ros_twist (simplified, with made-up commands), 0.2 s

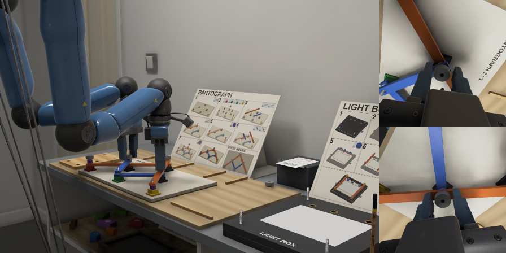R 398 -153 907, 0 0 -100, 64 77 0, 35. L 399 27 906, 0 0 -100, 99 16 0, 35. Base. Camera -429 -1256 1248, 64 75 -16, 76 -65 -1

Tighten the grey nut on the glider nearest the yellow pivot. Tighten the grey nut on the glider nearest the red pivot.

right_twist: {linear: {x: -0.005, y: 0.000, z: -0.002}, angular: {x: -0.01, y: 0.01, z: 1.14}}
right_gripper: {position: 0.000}
left_twist: {linear: {x: -0.002, y: -0.004, z: -0.002}, angular: {x: 0.00, y: 0.00, z: 1.14}}
left_gripper: {position: 0.000}
cmd_vel: {linear: {x: 0.000, y: 0.000}, angular: {z: 0.00}}
